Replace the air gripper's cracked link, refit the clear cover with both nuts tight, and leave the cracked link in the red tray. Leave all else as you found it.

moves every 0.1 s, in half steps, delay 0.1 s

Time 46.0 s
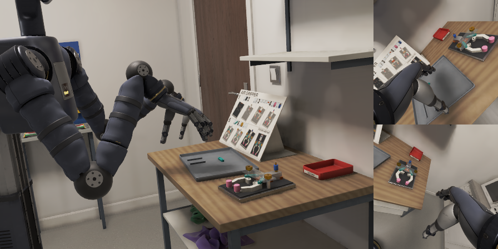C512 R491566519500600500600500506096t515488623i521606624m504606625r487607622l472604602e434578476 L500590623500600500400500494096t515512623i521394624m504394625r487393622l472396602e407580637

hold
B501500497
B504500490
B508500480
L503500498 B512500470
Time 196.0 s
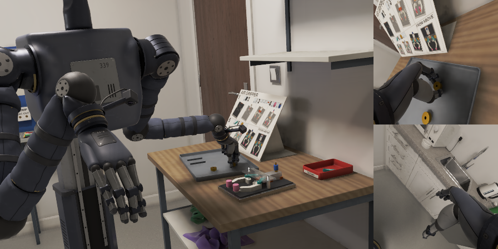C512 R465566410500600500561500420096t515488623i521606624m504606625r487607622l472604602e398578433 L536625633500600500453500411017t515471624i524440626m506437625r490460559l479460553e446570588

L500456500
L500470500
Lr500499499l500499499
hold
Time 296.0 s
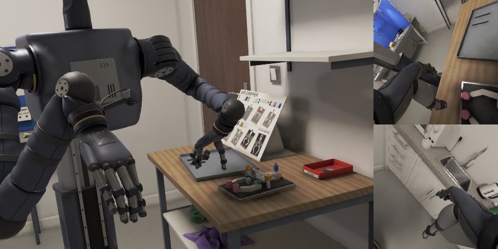C512 R465566410500600500561500420096t515488623i521606624m504606625r487607622l472604602e398578433 L510603565501600500588500452080t515501624i523406625m507405625r490460566l478461559e499537617

hold
hold
hold
hold
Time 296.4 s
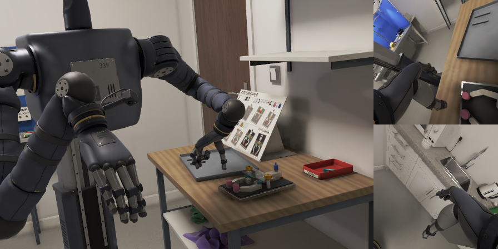C512 R465566410500600500561500420096t515488623i521606624m504606625r487607622l472604602e398578433 L511603565500600500588500452080t515501624i523406625m507405625r490460566l478461559e499537617

hold
hold
hold
hold
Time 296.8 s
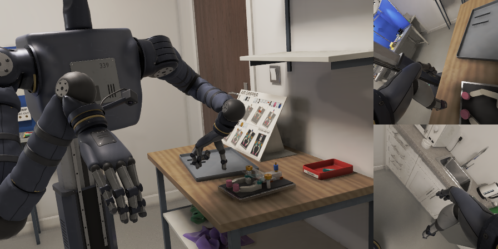C512 R465566410500600500561500420096t515488623i521606624m504606625r487607622l472604602e398578433 L511603565500600500588500452080t515501624i523406625m507405625r490460566l478461559e499537617

done
